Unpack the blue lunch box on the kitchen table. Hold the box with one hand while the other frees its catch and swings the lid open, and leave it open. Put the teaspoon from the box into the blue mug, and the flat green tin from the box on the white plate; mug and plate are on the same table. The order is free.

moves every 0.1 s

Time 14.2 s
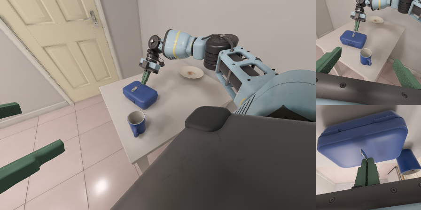C547 R479596377461582458575502434001e556541348 L454540273541541581586512450110e397580198

R502480477515497496500
R501483475517497495500
R501484474518497494500
R501485473517496494500
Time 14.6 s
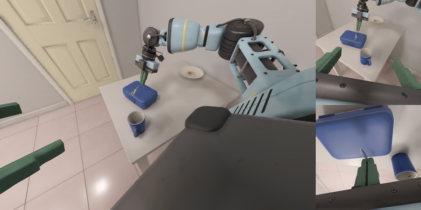C547 R479587366470594482579514440001e566531346 L454540273541541581586512450110e397580199

R501485473517496494500
R500485474517496495500
R501486474517496495500
R501487474517497494500
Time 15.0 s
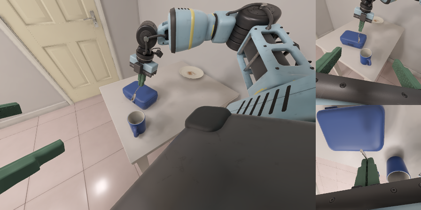C547 R480582356477597503583521448001e569523344 L454540273541541581586512450110e397580198

R501487474518497494500
R501487473518497494500
R500487474517497494500
R500488474517496494500e481481494
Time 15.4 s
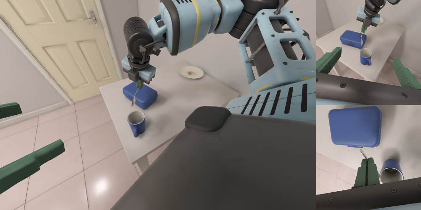C547 R480576343486594531587527459001e564513341 L454540273541541581586512450110e397580199

R501489474517496494500
R501489474517497494500
R500490474517497494500
R500497475516497495500e467487491
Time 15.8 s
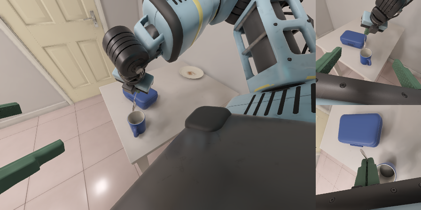C547 R480571332491584554592528471001e553504336 L454540273541541581586512450110e397580199

R499506478514498496500e464501496
R498518483509498497500e467516504
R497527488505499498500e472533512
R497532493e479545516
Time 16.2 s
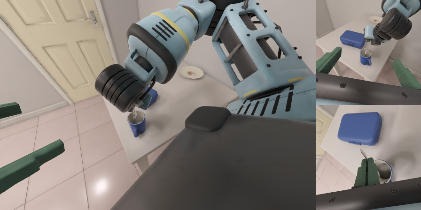C547 R480580325493577564593528477001e539510338 L454540273541541581586512450110e397580199

R497534495e484549515
R497534496e488548512
R498532496e491547509
R498527496e493541506 Le500499500
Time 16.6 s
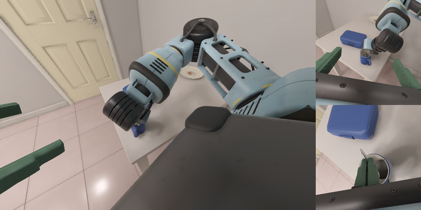C547 R479593323493577564593528476001e533531343 L454540273541541581586512450110e397580198

R499520497e495531502
R499510498e498516501
R500503500e500506500
hold
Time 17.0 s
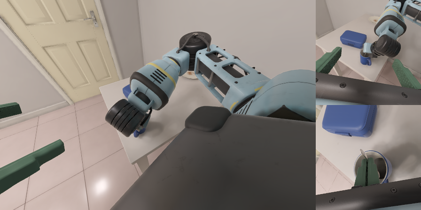C547 R478598322493577564593528476001e532539344 L454540273541541581586512450110e397580198

R500500500
R500500500500500500540 L500501501500500500460
R500500500500500500540 L499505505500500500460
R500499500500500500540 L499511511500501499460
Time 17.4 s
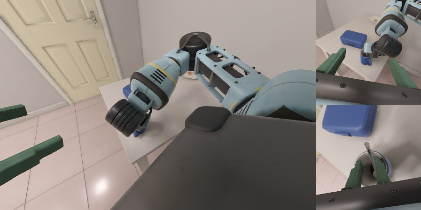C547 R478598322493577564593528476025e532539344 L454540274541541581586512450093e397581198

R500492498500500500540e499499499 L499520520500501499469
R500484495500500499540e500498501 L498528528499501499500
R500473494499500500534e499492498 L497533533499501498500
R499464496498501501500e503486499 L497535535500501498500
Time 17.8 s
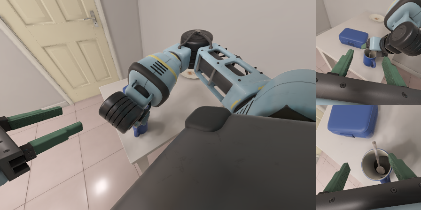C547 R478589320493577563593528476088e532537344 L453553286544540580585509448062e402588199

R494467507495504502500e510479500 L497535535500501498500
R489479521492506503500e518472500 L496535535500501498500
R485494535489508504500e523481502 L496535536500501498500
R482506542487510505500e521502505 L497536536499501498500
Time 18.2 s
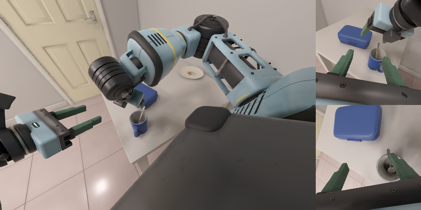C547 R474582328495584555590528465088e539529344 L451567300547539579584507447062e409597201

R481514544486510506500 L496535536499501498500
R481520542486510505500 L496535535500501498500
R481524539487510505500 L496535535500501498500
R482527535488510506500e499520502 L496535535500501498500e508503508
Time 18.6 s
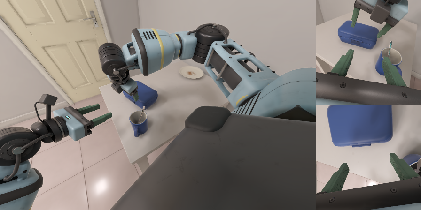C547 R464590348495594535579525444088e543534346 L450584318550539578583504445062e415600207

R486524528490508505500e498519502 L496535535500501498500e516503518
R490518520493505503500 L496534535499501498500
R494510510496502502500 L498533534499501498500
L496529531500501498500
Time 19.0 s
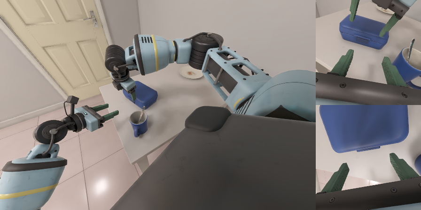C547 R461597356493596526574522437088e542540346 L448599333552538576582501443062e422601215

L497522523
L498513515
L499506507500500500500
hold
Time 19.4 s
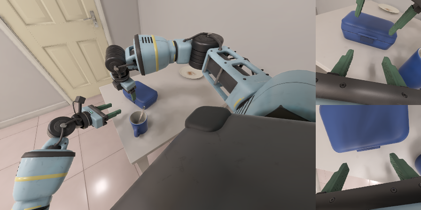C547 R461597356493596526574523437088e542540346 L448605338553537576582500442062e426599221

hold
hold
R499504501498500499500
R499509502496500498500e494499499
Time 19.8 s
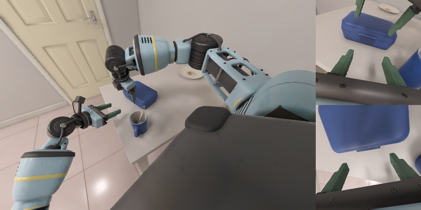C547 R460598356494597524575521437088e541540346 L448604338553537576582500442062e425599221

R498517503493500496500e490499498
R497521505490500494500
R498525506489500494500
R499525507490500495500
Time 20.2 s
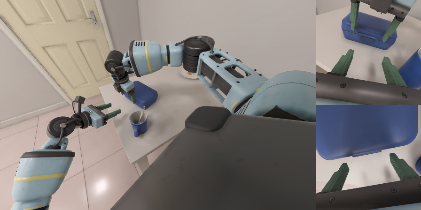C547 R460607358502599510576505435088e536542345 L448604338553537576582500443062e425599221

R501520507493500497500
R502514506497500498500 L500500500
R503508504499500499500
R502504502
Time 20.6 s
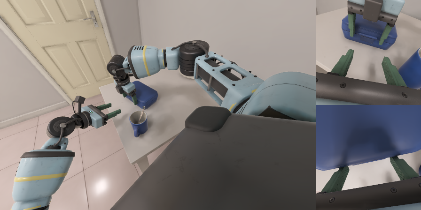C547 R460613360505600505576500435088e533545344 L448604338553537576582500443062e425599221

hold
hold
hold
R500500500500500500460
R500500500500500500460
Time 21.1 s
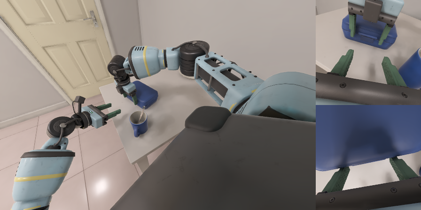C547 R461613360505600505576500435078e533545344 L448604338553537576582500443062e425599221

R500500500500500500460
R500500500500500500460
R500500500500500500490
R500500500500500500490
R500500500500500500490
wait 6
R499500495500498500500 L503505504
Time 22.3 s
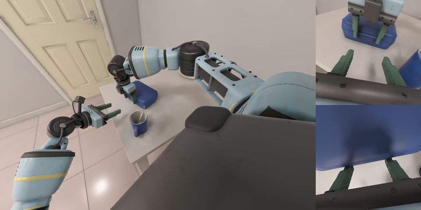C547 R461613360505600505576500435067e533545344 L448604338553537576582500442062e425599221

R498500489500495500500 L506511508
R498500486500493500500 L511518514501500499500
R498500486500494500500 L513522517
R499500491500496500500 L511520515
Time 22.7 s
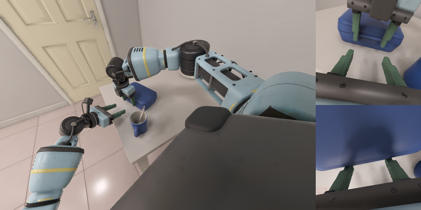C547 R460613356504600506580500441067e533545345 L451610343554536576582500442062e431599225

L508514510
L504507505
hold
hold
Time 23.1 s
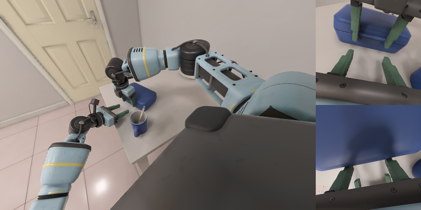C547 R460613354504600506582500443067e533545344 L454615346554536576582500442062e433599228

L501501502501500500495
L504502506501500499500
L508504511501500499500
L511504515502501499500
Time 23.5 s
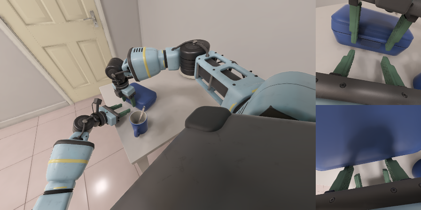C547 R460613354504600506582500442067e533545344 L456616350554535576581500442057e436598230

L511504516
L510502515501500499500
L509502513
L507501511
